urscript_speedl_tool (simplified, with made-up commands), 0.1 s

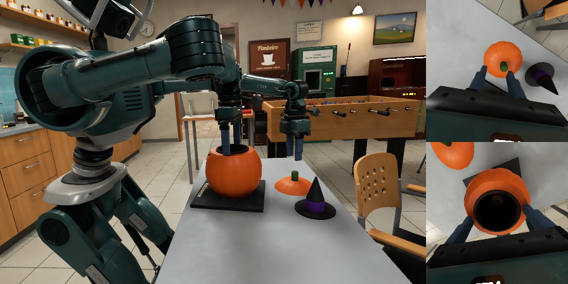R 47 185 698, 0 100 2, -34 2 -94, 110. L 254 245 753, 0 100 0, 18 0 -98, 43. Base. Camera 350, -1 24 97, 100 6 0

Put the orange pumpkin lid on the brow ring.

right: speedl(in_tool([0.011, 0.008, -0.051, 0.00, 0.00, 0.00]), a=5)
right: rq_move(0)
left: speedl(in_tool([0.000, 0.000, 0.000, 0.00, 0.00, 0.00]), a=5)
left: rq_move(154)
set_base([0.000, 0.000, 0.00])
